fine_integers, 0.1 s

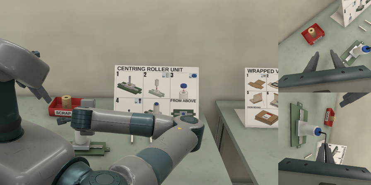R 558 163 994, 77 44 -47, 40 24 88, 4. L 549 425 1006, 48 -4 -88, -9 -100 0, 50. Base. Camera -300 -517 1625, 79 43 -43, 49 -87 3
55797,16324,99365,11513,20145,12071,424,54932,42525,100606,30191,-1369,7749,5021,0,0,0

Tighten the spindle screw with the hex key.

54672,15836,99269,13115,18702,11097,0,54848,42533,100651,30167,-1341,7780,5021,-2,-2,1
